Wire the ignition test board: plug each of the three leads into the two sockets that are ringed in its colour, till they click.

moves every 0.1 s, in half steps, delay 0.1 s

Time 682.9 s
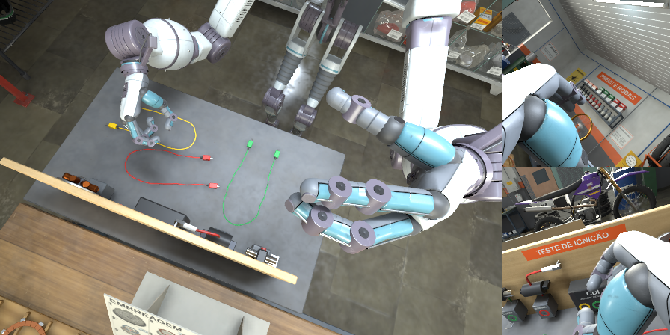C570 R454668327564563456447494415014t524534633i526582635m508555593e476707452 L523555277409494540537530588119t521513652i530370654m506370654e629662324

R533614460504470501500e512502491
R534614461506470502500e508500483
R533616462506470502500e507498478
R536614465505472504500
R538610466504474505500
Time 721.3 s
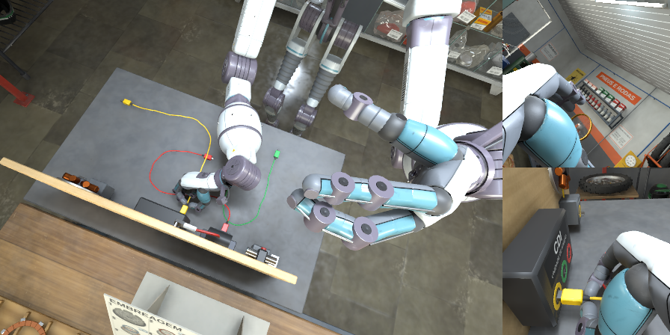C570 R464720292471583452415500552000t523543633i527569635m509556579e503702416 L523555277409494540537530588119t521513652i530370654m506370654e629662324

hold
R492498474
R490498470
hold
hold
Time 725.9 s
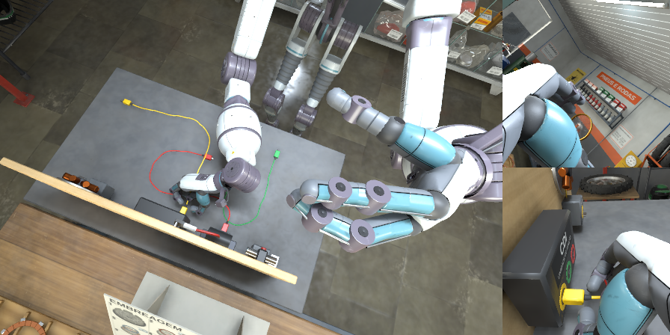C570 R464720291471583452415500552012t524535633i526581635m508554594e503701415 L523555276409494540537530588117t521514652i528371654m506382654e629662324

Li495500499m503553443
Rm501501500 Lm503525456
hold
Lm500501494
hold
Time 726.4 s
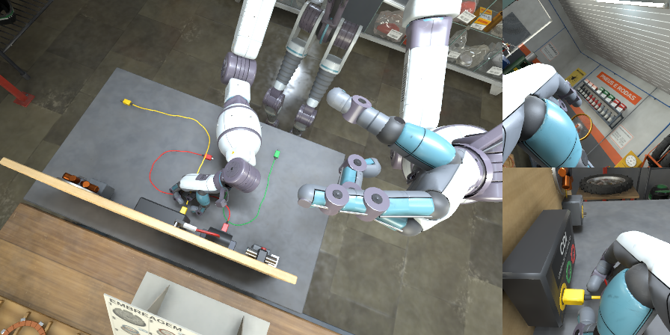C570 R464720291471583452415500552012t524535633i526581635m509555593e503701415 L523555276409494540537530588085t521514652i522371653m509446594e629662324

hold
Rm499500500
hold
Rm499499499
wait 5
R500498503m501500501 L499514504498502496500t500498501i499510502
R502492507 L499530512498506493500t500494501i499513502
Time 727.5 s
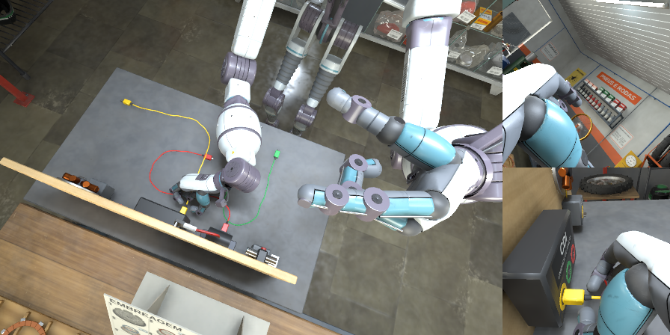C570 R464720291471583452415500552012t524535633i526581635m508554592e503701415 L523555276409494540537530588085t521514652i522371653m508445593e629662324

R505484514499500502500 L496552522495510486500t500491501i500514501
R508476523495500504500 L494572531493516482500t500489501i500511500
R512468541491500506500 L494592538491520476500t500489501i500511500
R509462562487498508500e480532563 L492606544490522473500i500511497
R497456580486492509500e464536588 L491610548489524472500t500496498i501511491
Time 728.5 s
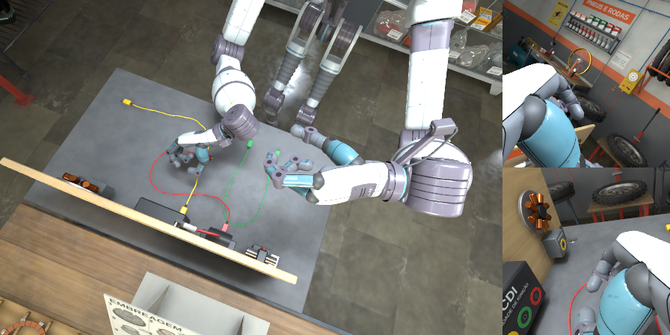C570 R459704321471571436409500541012t524535633i526581635m509554593e490713449 L520604296432536564573523565043t522490653i525409637m508445593e641671330

R442472607493476502500e432486647 L489612544480528477500t502489482
R442472607493478502500e434474651 L489614544481528478500t501490488i500503500
R444474608493478502500e437460658 L488616546486528482500t500491495
R442472607492478501500e439444662 L488616546489530484500t500491498
R442472607493476500500e442428667 L488618546492532487500t500499501i501506498m500500498
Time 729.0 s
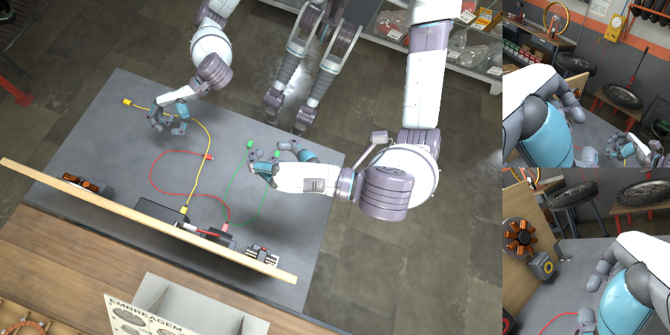C570 R444696349484566426402499521012t524535633i526581635m509554593e471708489 L518636309458558570590516541021t524473634i526417635m508445593e641676333

R443472605493476500500e448412666 L488614546494532491500t500501500i500501500m500500499
R449474597492480501500e458404656 L489606542496530492500t500499499i500499500
R455476586493482500500e490422633 L491598538498526493500t500494497i500502499
R457476580493482500500e516442615 L490598540496526492500t500496499i500498500m500500501
R457478578494482501500e517436608 L490610543496530492500
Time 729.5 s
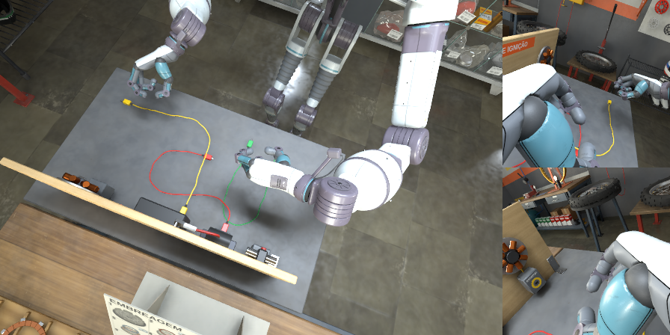C570 R430689376499560420400500501012t524535633i526581635m509554593e460686531 L516666321483563575599510514015t524468633i526419635m508445592e637683339

R463484565494486501500e508434589 L488618546496532492500
R472486547494492501500 L485614546493532492500
R484496528497496500500 L490618547492532494500
R493498510500498500500 L491618548491530496500
L495608546490524497500
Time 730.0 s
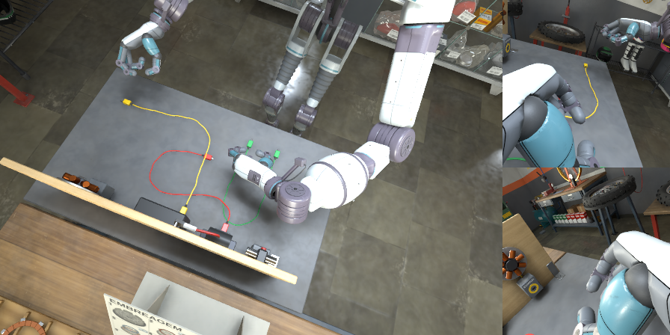C570 R422684392508557418401499489012t524535633i526581635m509554593e463671551 L514700335511568573598503482014t524466633i526417635m508445593e627690344

L499594542490518497500
L502572534488512499500
R502500501 L504548525
L504526515494500501500
hold
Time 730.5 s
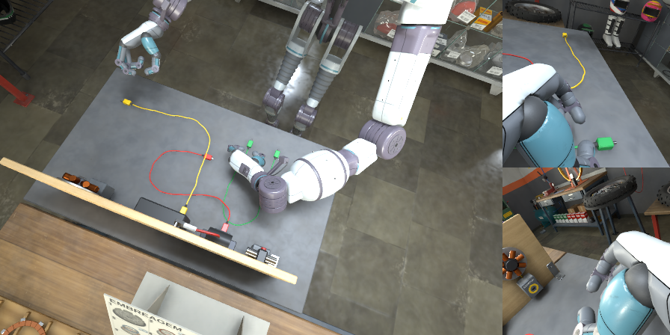C570 R422684391508557418401499489012t524535633i526581635m509554593e463672551 L515720344521573565595500470014t524466633i526417635m508445593e626694348

L500500500
hold
hold
L500510513
L502520527499498502500
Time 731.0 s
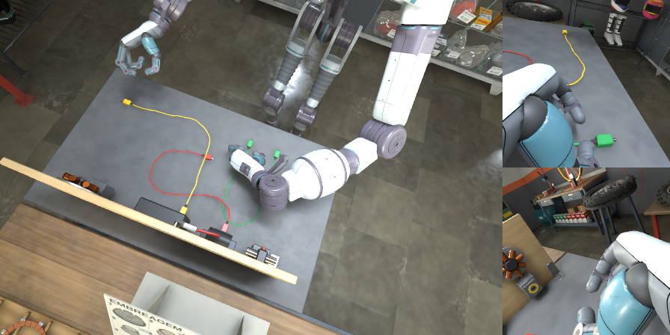C570 R422684391508557418401499489012t524535633i526581635m509554593e463672551 L515721344520574565596500470014t524466633i526417635m508445593e627694349

L504532541499496502500
L504536545500494500500
L504538538
L503536522500498500500
L503528510
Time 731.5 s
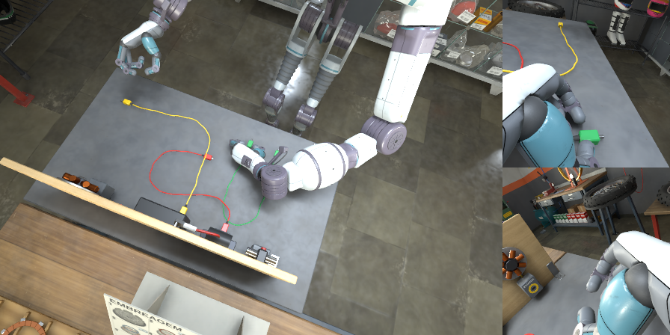C570 R423684392508557418401499489012t524535633i526581635m509554593e463672551 L516730354518574565596500473014t524466633i526417635m508445593e632700355

L500520503
Lt499501500
L500514503t499498500i500502500m500500498
Lt499496500i500505499m500501496
Lt499493499i500507498
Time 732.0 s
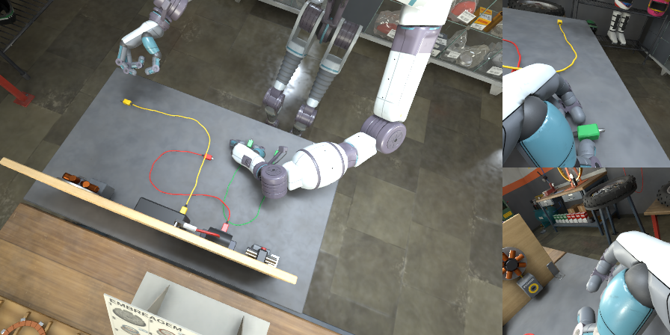C570 R423684392508557418401499490012t524535633i526581635m509554593e463672551 L516732355518574565596500474014t526466632i526418634m508446592e632700357

Li500506499m500500496
Lt498497500i500502500m500500496
Li500500502m500500496
Lt497503502i499496503m500500496
L503510500t497502502i499498502m500500498
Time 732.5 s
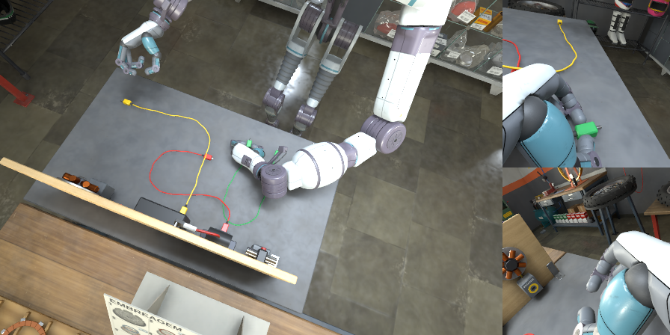C570 R423684392508557418401499490012t524535633i526581635m509554593e463672551 L515733355517574565596500474006t527461631i527424633m508446586e632701357

L503508500t498496500i500503500m500500501
Lt499490497i501509497m501500500
L502508501t500484494i503514494m500499498
L502506501i503514495m500500496
Lm500500496
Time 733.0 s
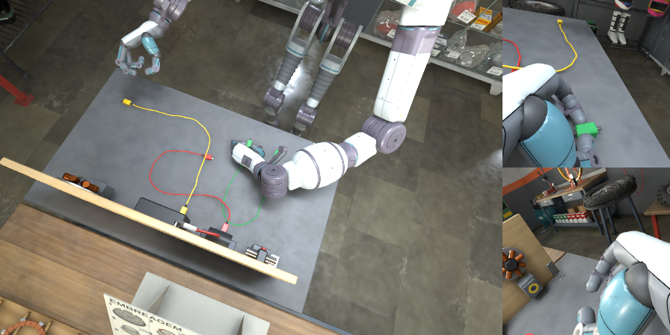C570 R423684392508557418401499489012t524535633i526581635m509554593e463672551 L516733355517574565596500474003t527458631i527425633m509445584e632701357

Lt500485494i502515494m500500497
Li501515493m500499498
hold
L500504500
L501500498
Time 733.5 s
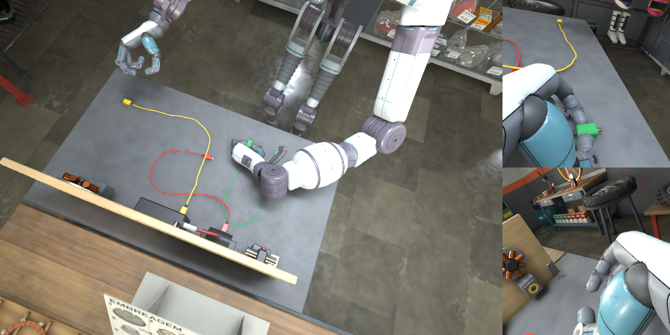C570 R423684392508557418401499489012t524535633i526581635m509554593e463672551 L516732355518574565596500473003t526458632i527425635m509444580e632701357

L502488491
L502470481
L504454468499496502500t501488494i502512493m500500498
L508452456499490502500t500492497i501508496m500499497
L511458448500478500500t500494498i501506497m500499498
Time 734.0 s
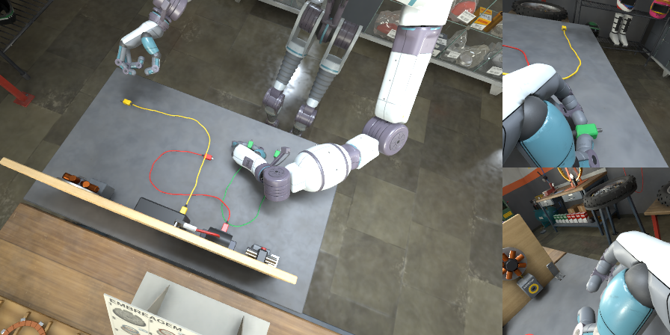C570 R422684391508557418401499489012t524535633i526581635m509554593e463672551 L516725350516575565597500476003t525458632i527425635m509444579e632699354

L512464444500468500500
L514478448500456500500t500493497i501507496m500500501
L515486454500448500500
L516492459502444501500t501491496i502509496
L513492460500442503500t501490496i502510495
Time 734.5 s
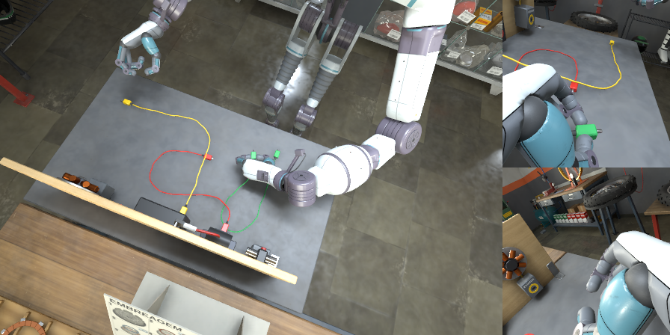C570 R423684391508557418401499489012t524535633i526581635m509554593e463672551 L519718336492575566599500513004t524458632i527425635m509444578e644698355

L513494460500442500500t502488495i503512494
L513492460500442500500t502486494i502513493
L513492460499442502500t502485493i502515492
L513494462499442502500
L513494462500442500500t502483492i503517491
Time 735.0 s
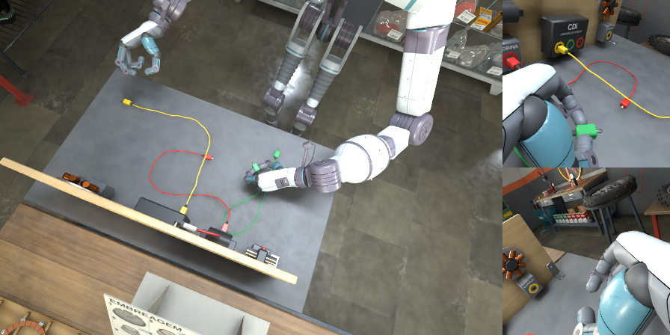C570 R422684391508557418401499489012t524535633i526581635m509554593e463672551 L521716324459574553579500561003t524458632i527425635m509444578e660701366

L513494462500442500500
L510494463497442500500
L510494463498440499500
L509496464498440499500
L509498464498442499500
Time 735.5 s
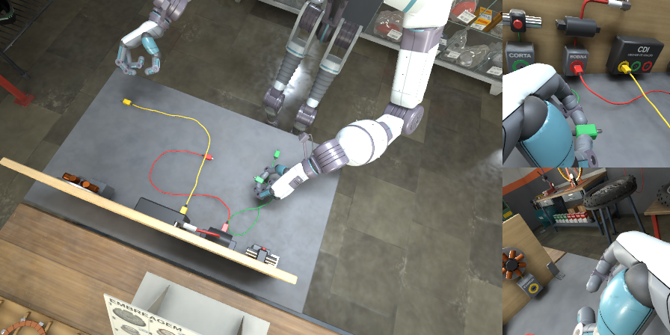C570 R423684391508557418401499489012t524535633i526581635m509554593e463672551 L523713312437574524536500593003t524458632i526425635m509444578e661710381

L509502464498442499500
L509502464498440499500
L508504463498440499500e412532564
L508504463500440497500e428518533
L508504463500442497500e446506499
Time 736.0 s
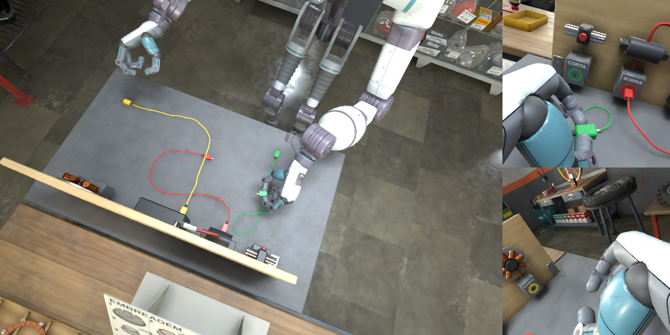C570 R422684392508557418401499490012t524535633i526581635m509554593e463672551 L526713301433574489484500599003t524458632i526425635m509444578e642721400

L508504463500442497500e462496471
L506502462500440497500e467488448
L506502462500440497500e463480432
L505502464501442498500e458476426
L504502461500442500500e443476432
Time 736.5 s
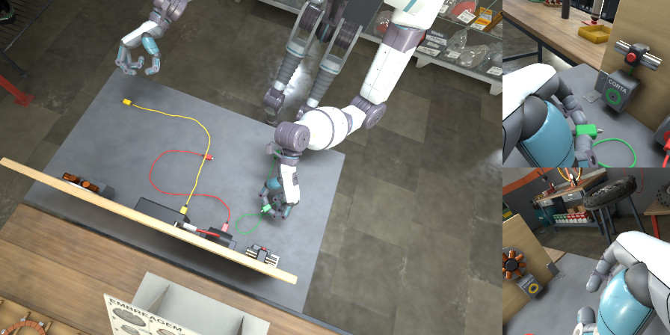C570 R423684391508557418401499490012t524535633i526581635m509554593e463672551 L529714289448574457435499576003t524458632i526425635m509444578e631719392

L504502461500442497500e429476442
L502504461502444497500e413478459
L498506459502450497500e409478471
L496514459505460496500
L492516461505472496500
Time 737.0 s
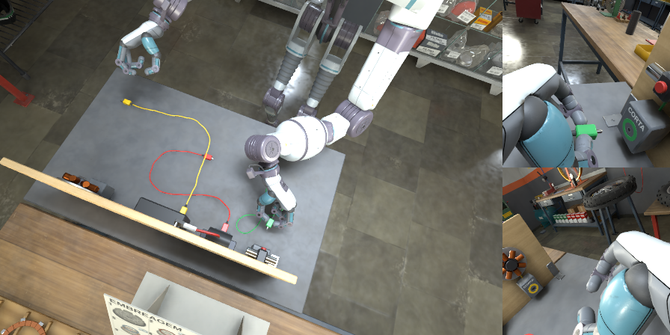C570 R422684391508557418401499490012t524535633i526581635m509554593e463672551 L531715277475575438407499537003t524458632i526425635m509444578e613713379

L489516464505484496500
L492516474504492498500t503484493i503516492
L496512482504498498500t503488495i503513494
L496506492503500500500
Lt502492497i502509496m500500499
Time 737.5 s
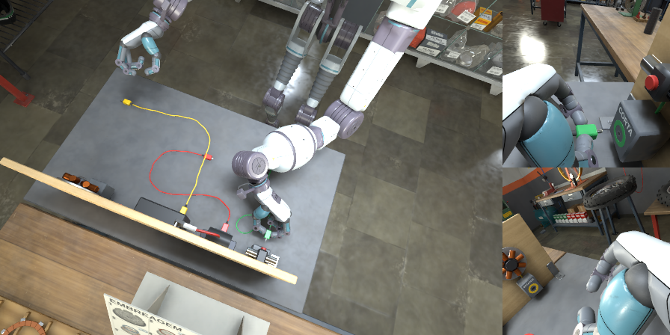C570 R422684391508557418401499490012t524535633i526581635m509554593e463672551 L530719270483578439404500526003t525458633i527425635m509444578e601709375

Lt501493497i500508496
L500502500m500501500
hold
hold
L497500498
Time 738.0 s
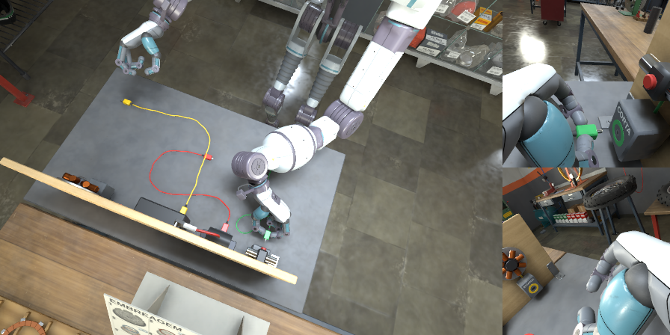C570 R422684391508557418401499490012t524535633i526581635m509554593e463672551 L530719270483578439404500526003t525458633i527425635m509444578e601709375

L495500494497500500500
L491500488494500501500
L490502487493500502500
L491500488495500504500
L494502491496498502500
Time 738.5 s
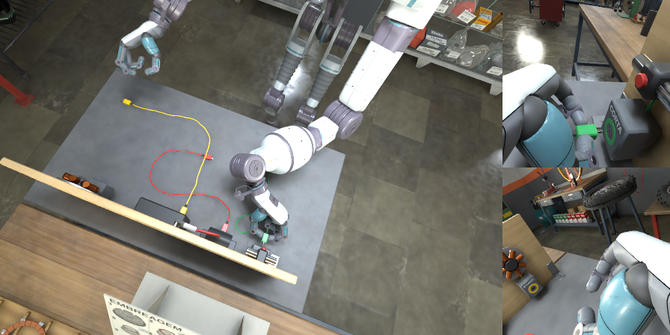C570 R422684391508557418401499490012t524535633i526581635m509554593e463672551 L528719267482575437404499527003t525458633i527425635m509445578e600708374

hold
hold
hold
L500498500496504502500
L498498499492506504500
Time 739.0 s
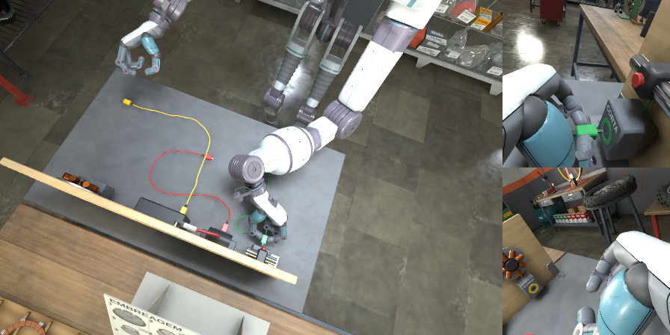C570 R422684391508557418401499490012t524535633i526581635m509554593e463672551 L527719266482574435403499526003t525458633i527425635m509445578e599708374

L500498500
hold
hold
hold
L500502497e503496492
L499504494
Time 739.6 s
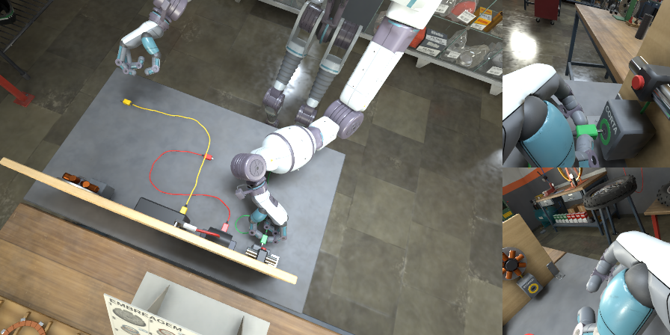C570 R422684391508557418401499489012t524535633i526581635m509554593e463672551 L527719266479572433404499528003t525458633i527425635m509445578e601709375

L499502492
L497502490
L496500492
L496500492498498499500t502491496i502509495
L496500492497498500500t502489495i502511494m500500501
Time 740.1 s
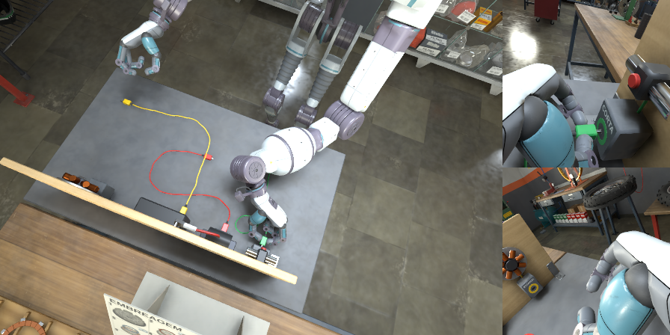C570 R423684392508557418401499490012t524535633i526581635m509554593e463672551 L527719265479572433404499528003t524458632i527425635m509445578e601708373

L494502491t503487495i503513494
Lt503486494i503515493
Lt503484493i503516492
Lt503483492i502517491
hold
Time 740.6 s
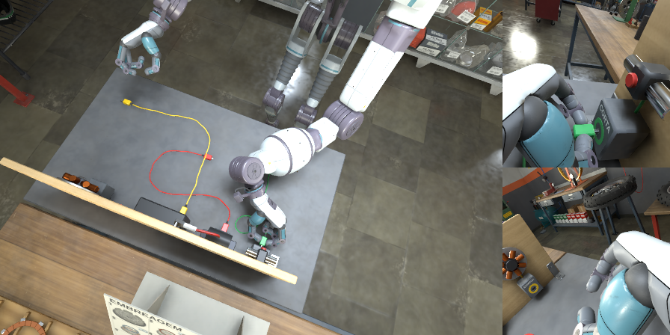C570 R423684391508557418401499490012t524535633i526581635m509554593e463672551 L526719264480571432404499527003t524458632i527425635m509445579e600708373

Lt504483492
hold
hold
hold
hold
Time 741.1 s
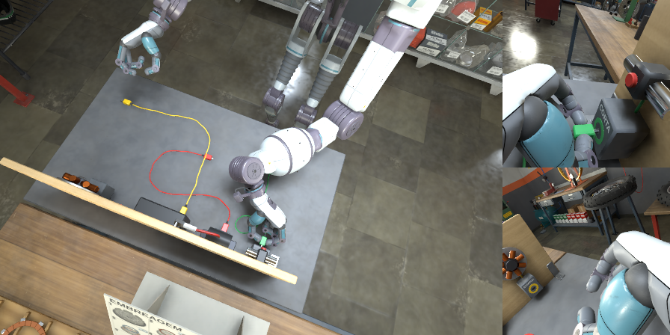C570 R423684392508557418401499490012t524535633i526581635m509554593e463672551 L526719264480571432404499527003t524458632i526425635m509445579e600708373

hold
L499500494500498497500
L498498493497500488500t504479489i504521488
L496498489493504480500t505477488i505522487
L495498486494504485500
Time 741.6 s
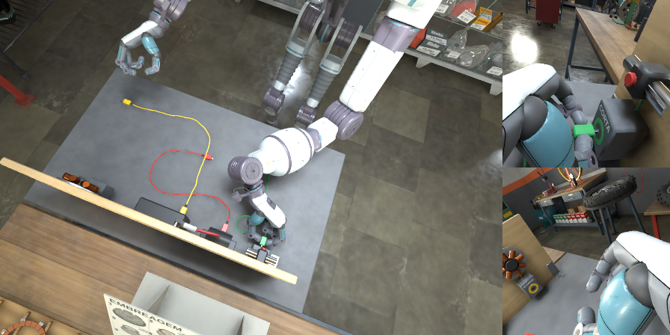C570 R423684392508557418401499490012t524535633i526581635m509554593e463672551 L526719264483571431404503527003t524458632i527425635m509445579e600707372

L494498488500504497500i504523486
L497500488509502522500
L497502488517502540500e504508511
L495500486513502532500
L494500488504500511500
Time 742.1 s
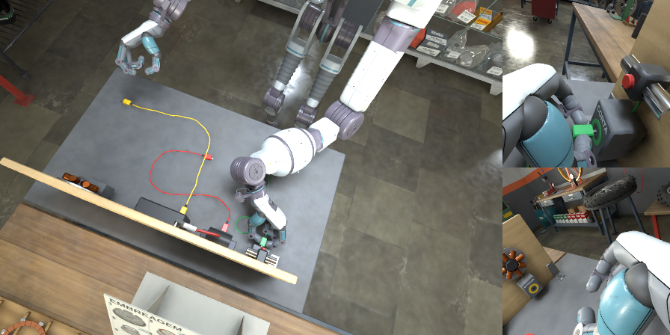C570 R423684392508557418401499489012t524535633i526581635m509554593e463672551 L526719263475571434405493529002t523457632i526424635m509445579e601708373

L493500490496500489500
L493500490493500480500t505478488
L493500490494500485500
hold
hold
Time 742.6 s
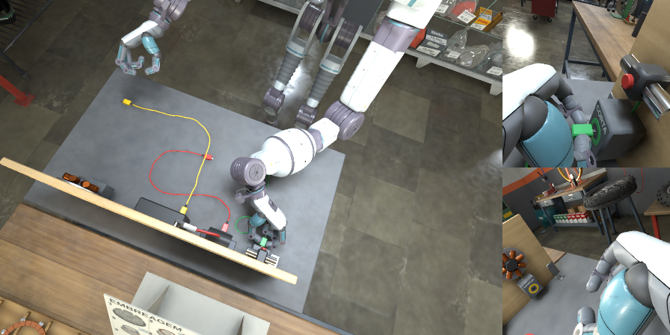C570 R423684392508557418401499489012t524535633i526581635m509554593e463672551 L526719263478571433404498529002t522457632i526424636m509445579e601708372

hold
L493498490498498486500
L490498490496494475500
L490498490500492480500
L490498490505492496500
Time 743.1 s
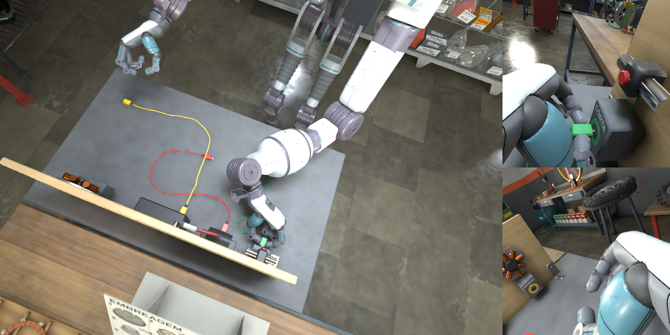C570 R423684392508557418401499490012t524535633i526581635m509554593e463672551 L526719262486571431404507527002t522456632i526424636m509445579e598706371

L491498488512494521500
L494498488516498539500e497504508
L494498488512500531500
hold
L493500490497502490500
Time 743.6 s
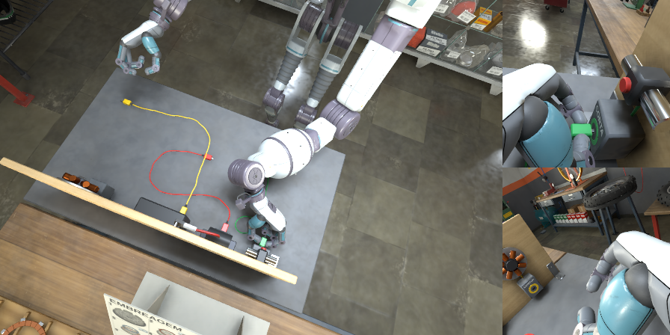C570 R423684392508557418401499489012t524535633i526581635m509554593e463672551 L525719262477574437403489523002t521456631i526424636m509445579e596706372

L493498490493502480500
L493498490495500484500
hold
hold
L491498488498500486500
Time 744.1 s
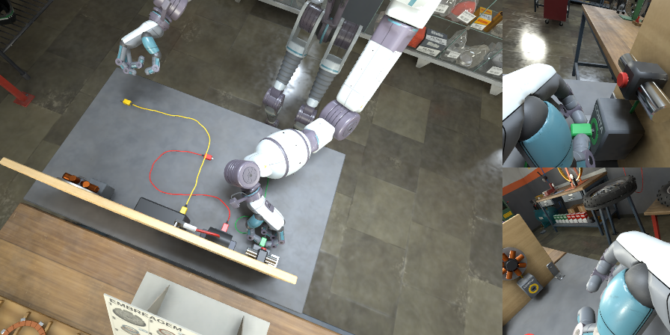C570 R423684392508557418401499490012t524535633i526581635m509554593e463672551 L525719262484574434403499523002t521456631i526424636m509445579e595706371

L491496488496498475500
L490496487499496482500
L490498490505494496500
L493498490512496521500
L494498488516498539500e498504509
